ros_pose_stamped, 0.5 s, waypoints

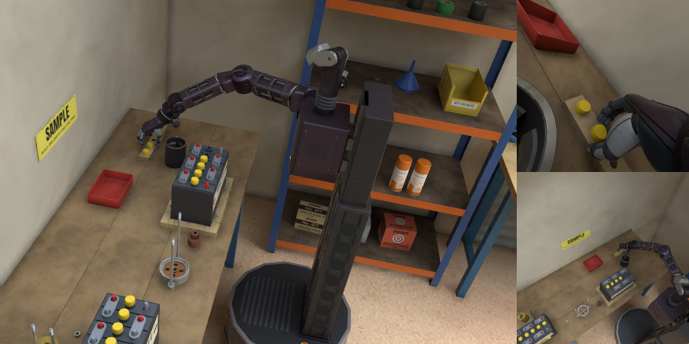R 664 -165 810, 1 0 -100, 94 35 1, 35, tips 13 15 105, 20 63 105, 5 64 105, -8 33 56, -18 33 50. Base. Camera 133 1497 2011, 5 -80 -59, -98 -15 13
pose: {position: {x: 0.6642, y: -0.1645, z: 0.8104}, orientation: {x: 0.571, y: 0.821, z: 0.003, w: 0.001}}
gripper: {position: 0.0352}
thumb: {thumb_x: 0.0128, thumb_y: 0.0155, thumb_z: 0.1047}
index: {index_x: 0.0203, index_y: 0.0630, index_z: 0.1051}
middle: {middle_x: 0.0053, middle_y: 0.0636, middle_z: 0.1052}
ring: {ring_x: -0.0080, ring_y: 0.0334, ring_z: 0.0556}
little: {little_x: -0.0178, little_y: 0.0328, little_z: 0.0501}
base: {forward: 0.0000, left: 0.0000, turn_left: 0.000}

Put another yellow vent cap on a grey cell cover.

pose: {position: {x: 0.6642, y: -0.1646, z: 0.8104}, orientation: {x: 0.571, y: 0.821, z: 0.003, w: 0.001}}
gripper: {position: 0.0033}
thumb: {thumb_x: 0.0137, thumb_y: 0.0363, thumb_z: 0.1005}
index: {index_x: 0.0192, index_y: 0.0510, index_z: 0.1037}
middle: {middle_x: 0.0054, middle_y: 0.0503, middle_z: 0.1028}
ring: {ring_x: -0.0080, ring_y: 0.0334, ring_z: 0.0536}
little: {little_x: -0.0178, little_y: 0.0328, little_z: 0.0481}
